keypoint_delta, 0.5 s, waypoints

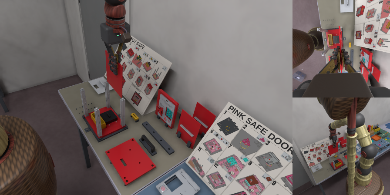R -93 418 678, -3 100 5, 82 0 58, 3. Base. Camera 1514, 4 63 77, 100 -7 0

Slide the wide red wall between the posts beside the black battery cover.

R500504500505499501498499496 B500500500
